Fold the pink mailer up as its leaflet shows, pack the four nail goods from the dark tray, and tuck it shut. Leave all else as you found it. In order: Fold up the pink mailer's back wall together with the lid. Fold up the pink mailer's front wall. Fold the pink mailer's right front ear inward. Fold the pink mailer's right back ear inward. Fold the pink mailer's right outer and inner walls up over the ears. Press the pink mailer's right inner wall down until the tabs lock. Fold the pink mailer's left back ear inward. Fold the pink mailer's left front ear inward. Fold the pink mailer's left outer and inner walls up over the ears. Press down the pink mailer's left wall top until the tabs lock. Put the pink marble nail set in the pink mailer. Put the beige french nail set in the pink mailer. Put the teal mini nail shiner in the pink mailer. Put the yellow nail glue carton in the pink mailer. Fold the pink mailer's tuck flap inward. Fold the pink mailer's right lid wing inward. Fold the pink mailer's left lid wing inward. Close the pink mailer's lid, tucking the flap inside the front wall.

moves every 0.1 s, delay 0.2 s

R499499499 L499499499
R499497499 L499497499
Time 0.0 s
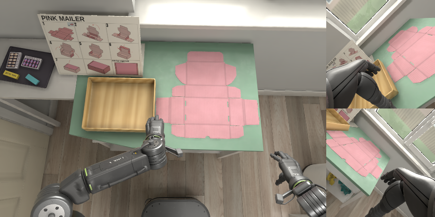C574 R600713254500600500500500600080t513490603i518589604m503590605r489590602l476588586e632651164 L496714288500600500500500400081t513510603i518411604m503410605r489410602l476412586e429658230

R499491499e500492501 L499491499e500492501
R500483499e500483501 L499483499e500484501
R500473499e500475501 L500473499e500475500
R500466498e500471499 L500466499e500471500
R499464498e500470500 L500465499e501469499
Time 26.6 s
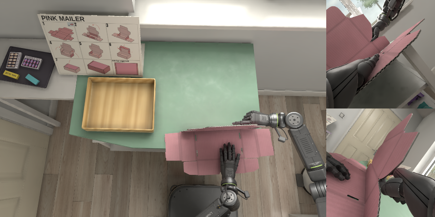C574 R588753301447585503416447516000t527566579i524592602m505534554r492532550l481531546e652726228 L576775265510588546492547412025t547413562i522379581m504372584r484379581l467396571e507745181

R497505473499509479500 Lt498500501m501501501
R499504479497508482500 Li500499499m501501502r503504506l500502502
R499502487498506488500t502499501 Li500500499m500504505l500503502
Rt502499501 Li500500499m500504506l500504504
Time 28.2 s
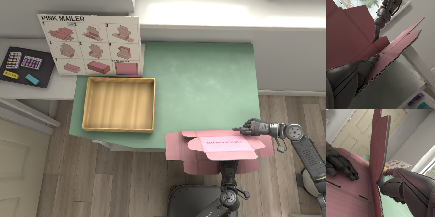C574 R589754299446584507420446525000t530564580i524592602m505534554r492532550l481531546e655727223 L576775265510588546492547412025t547413562i522379581m504371586r485378582l466397571e507745181

R507516529496503511500t499500500 Lt501500500l501502503
R507517526497502507500 Lt499500500
R505513518t498501499 Lt501500500
Rt498502499 Lt499500500
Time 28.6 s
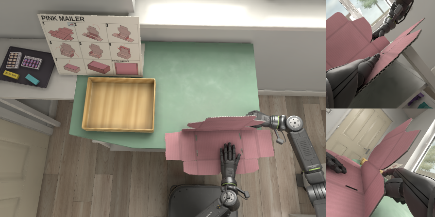C574 R592758308434575505429436530000t529564581i524592602m505534554r492532550l481531546e647728230 L576775265509588546492547412025t548413562i522379581m504372586r485378582l466397572e507745181

Ll501501502
Rt499501499
Lt499500500
Lt501500500
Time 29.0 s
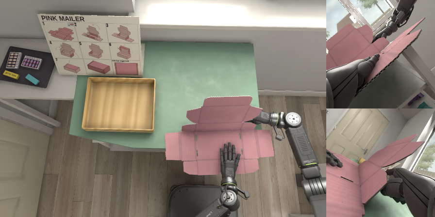C574 R592760311434575504430436531000t527565580i524592602m505534554r492532550l481531546e644728233 L576775265510588546492547412025t546413562i522379581m504372586r485378582l467396571e507745181

hold
Lm498504505r501505505
R499501500 Lt499500500
Lm498504504
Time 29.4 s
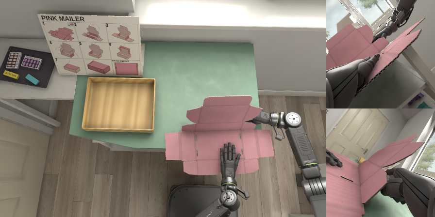C574 R592760311434575504430436531000t527565579i524592602m505534554r492532550l481531546e644728233 L576775265510588546492547412025t548413562i522379581m504371586r485378582l467396571e507745181

Lm498503504
Lt499500501
Lt500500501l500502501
Lm498506506l500502502
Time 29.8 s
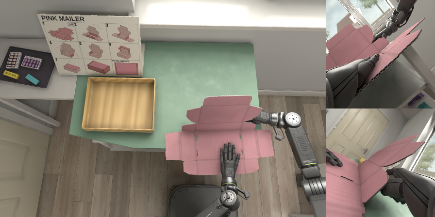C574 R592760311434575504430436531000t527565579i524592602m505534554r492532550l481531546e644728233 L576775265510588546492547412025t546413562i522379581m503371586r485378582l467396571e507745181

Lm498504503l500502501
Lt500501500m499506506r500504505
R513497503500503502500 Lt501500500m499503503
R537493508500508504500 Lt499500500l501503502
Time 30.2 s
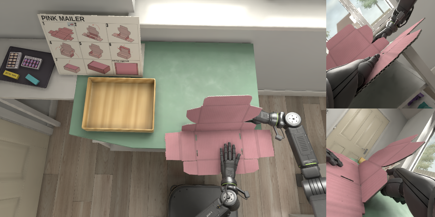C574 R592761311434575504430436531000t527565579i524592602m505534554r492532550l481531546e644728233 L576775265510588546492547412025t546413563i522379581m503371586r485378582l466397571e507745181

R562491507501513507500 Lt499499500r500504504l501502502
R577493498501515508500e530496479 Lt499500500l501503503
R578496479502516508500 Ll500502502
R567499458503516507500 Lt501500500r501505505l500502503
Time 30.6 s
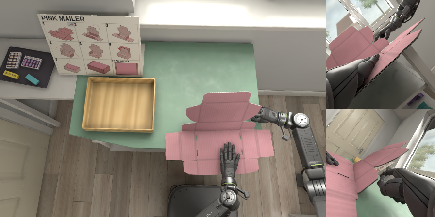C574 R607758313430571512437432537000t527565579i524592602m505534554r492532550l481531546e649727230 L576775265510588546491547412025t546412563i522379581m503371585r485378582l467397571e507745181

R550502437505514506500 Lt500499500
R531504421507511504500
R517507412509508502500e517506400 L498499497497498501500t500501500i500501501l501503503
R508509408510507501500e507500401 L495487491497495504500t499500500m500504504
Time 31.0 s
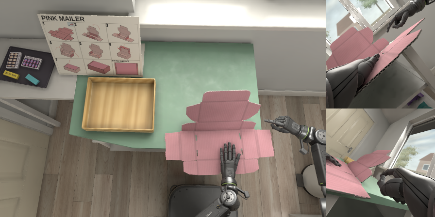C574 R625759298429565526448426543000t527565579i524592602m505534554r492532550l481531546e659730208 L576775265510588546492547412025t546412562i522379581m503371585r485378581l466397571e507745181

R503515408510506500500 L489478492495501507500t501501500l501503504
R499523410510506500500 L480473499493513509500t501500500m500502502r500504504l500501502e473500512
R493536416510506500500 L472472509491527511500m500498498r500498498l500499499e448500535
R485549426510506501500 L467473516490535511500i500499499m501497497r499496496l499498497e432496556
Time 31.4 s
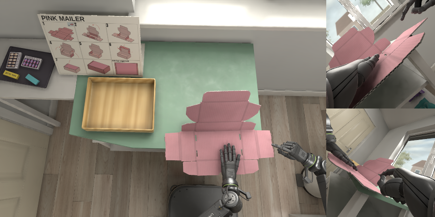C574 R627763270432562539452422539000t527565579i524592602m505534554r492532550l481531546e659730178 L573770264505590542488543410023t546413562i522380582m503375589r486383586l467399574e506745180

R468553443509506502500 L466473519489540511500
R445550463507505504500 L466473520489541511500
R424537480506504505500e445520489 L466472520489541511500m500499499r500499499l500499500
R410523492505504505500e443518492 L466472520488541511500
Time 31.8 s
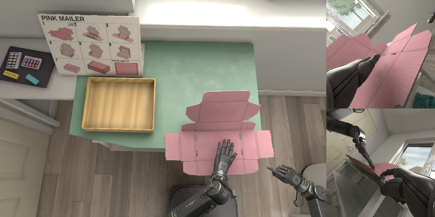C574 R620777251434556550456417534000t527565579i524592602m505534554r492532550l481531546e646733164 L564762269508595530450530419025t547413562i522379581m504372586r485379582l466398572e485742199

R405508498505504506500e451513493 L465472521488541511500
R404498500505504506500e454510494 L465472521488541511500
R419493501504503505500e462506496 L465472521488540511500
R447493501503502504500e474504498 L465472521488540511500
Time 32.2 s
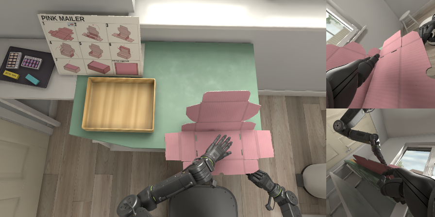C574 R592783250433549556462413531000t527565579i524592602m505534554r492532550l481531546e630738162 L554754274505599516416513447025t547413562i522379581m504371585r485378582l466397572e467728222

L471475518490533509500
R491498500 L481482513493522505500
hold
hold
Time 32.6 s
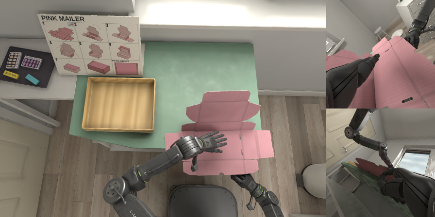C574 R579781251432545558466411530000t527565579i524592602m505534554r492532550l481531546e623739161 L544747279499600505402499481025t547413562i522379581m504371585r485378582l466397572e461715235

hold
hold
hold
hold
hold
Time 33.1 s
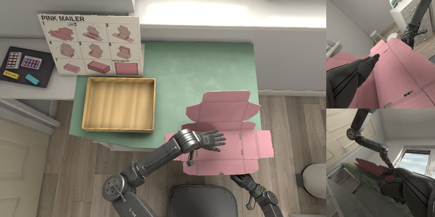C574 R578781251432545558466411530000t527565579i524592602m505534554r492532550l481531546e623739162 L543746280498600503401499484025t547413562i522379581m504371585r485378582l466397572e461713236

R501500499
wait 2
Lt503502501i500502502
Lt516516509i498508509m500506505r500502502
Lt518540525i497518516m500518514r502509509l502502502
Lt500564537i496525519m500530517r503514512l505507508
Lt464576534i497524515m500526513r503520514l507509509
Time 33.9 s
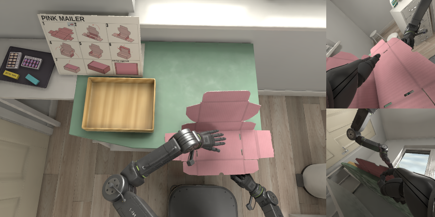C574 R579781251432545558466411530000t527565579i524592602m505534554r492532550l481531546e623739162 L543746280498600503401499484029t556420567i521383586m504375589r485379583l466397572e461713236

Lt454562519i498515508m500519507r503522512l507510509
Lt464536504m500512502r502517508
Lt484518497r501510504l503505504
Lt490507498l502504503
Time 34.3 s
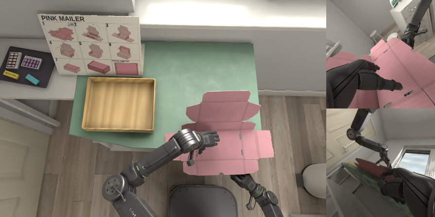C574 R579781251432545558466411530000t527565579i524592602m505534554r492532550l481531546e623739162 L543746280498600503401499484080t527500606i518409604m504405605r489403600l474407582e461713236

R501500499 L500500499l501503502
Re500497502 Le502500498
Re498494504 Le502496497
R500500499e497490508 Le502492496
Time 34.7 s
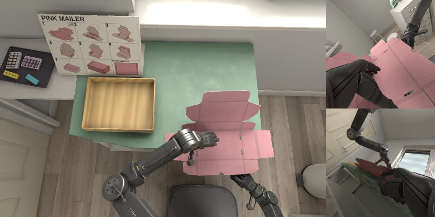C574 R579781251432545558466411530000t527565579i524592602m505534554r492532550l481531546e623739162 L543746280498600503401499484081t514511603i518410604m504410605r490410602l476413586e461713236

Re496486511 Le502488495
Re495483514 L500501499e503485494
Re494481516 Le503483494
Re494480518 Le503482494
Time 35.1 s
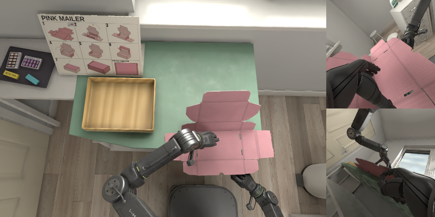C574 R579781251432545558466411529000t527565579i524592602m505534554r492532550l481531546e622735165 L543746280498600503401499484081t513511603i518410604m504410605r490410602l477414587e461710235

Re495480519 Le504481494
Re495480520 L501499499e504481494
R501499499500500499500e496481519 Le504483495
Re496483517 Le504485496
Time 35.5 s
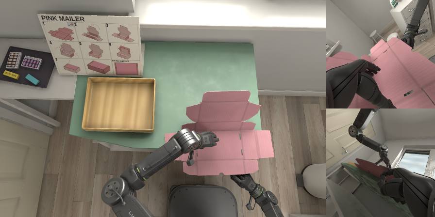C574 R579781251432545558466411529000t527565579i524592602m505534554r492532550l481531546e620729170 L543746280498600503401499484081t513511603i518410604m504410605r490410602l477414587e462705233

Re497487514 L500499499e503488497
R500499500 Le502491498
hold
hold
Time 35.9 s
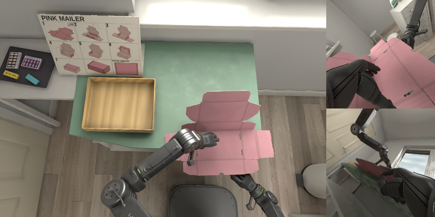C574 R579781251432545558466411529000t527565579i524592602m505534554r492532550l481531546e619725175 L543746280498600503401499484081t513511603i518410604m504410605r490410602l477414587e463701232

hold
hold
L515515506
L529530512
L535539515
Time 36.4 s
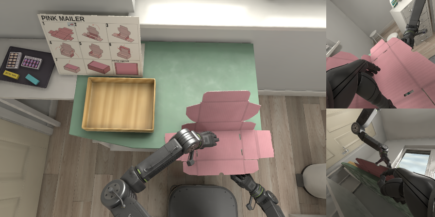C574 R579781251432545558465411529000t527565579i524592602m505534554r492532550l481531546e619724176 L543746280498600503401499484081t513511603i518410604m504410605r490410602l477414587e464700232

L531537514
R500498500 L521529509
R500494500 L511521504
R500482498499500499500
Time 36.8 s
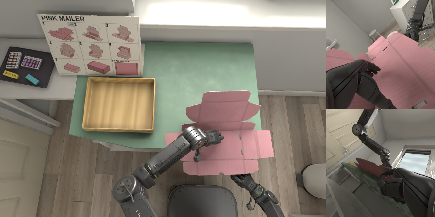C574 R579781251432545558465411530000t527565579i524592602m505534554r492532550l481531546e619724176 L553757285498600502401499484081t513511603i518410604m504410605r490410602l477414587e475706235

R501470497498500498500 L500508499
R502461501496500496500 Lm499498502
R503457507495500494500e519487467 L500507499m499497502
R503459515494500493500e528488479 Lm498497502
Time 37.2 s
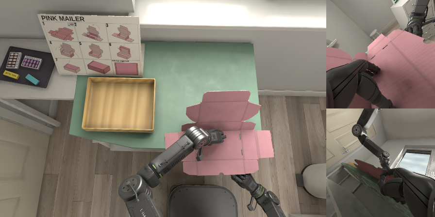C574 R579776250433547557464412531000t527565579i524592602m505534554r492532550l481531546e621722169 L555760286500600504401501484081t513511603i518410604m504412604r490410602l477414587e476707235

R502463522493500492500e532491492
R502470528493499492500i500504498e532495505 Lm499496502
R502478532493499492500e531499516 Lm500496502
R501486534493498491500i499506498 Lm501495502
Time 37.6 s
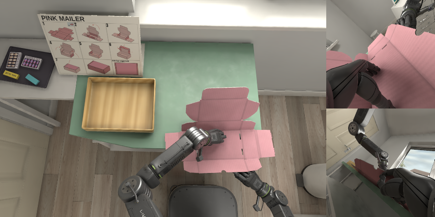C574 R580764254437557553457418536000t527565579i525588603m505534554r492532550l481531546e630719164 L555759285501600505401502484081t512511603i517410604m502412604r490410602l477414587e476707235

R501493534492498491500
R502498531492499491500i498509497 Lt501500500
R503502526493500491500i498509497l501500500
R503505520493500492500i497507497 Lm503498501
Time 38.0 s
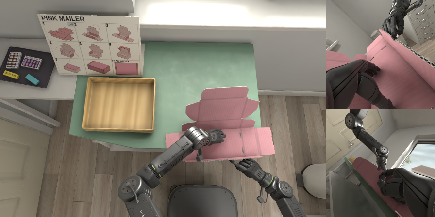C574 R580760263442566547448425541000t527565579i526588603m505534554r492531549l481531546e639719172 L555760286501600505401502483081t512510603i517410604m500409605r489410602l477414587e476707235

R503505515494500493500i497505498 Lt501501500m504499501
R502505510496500495500i498504499
Ri499504499 Lm505500501
Ri499501500l499501500 Lm505501501
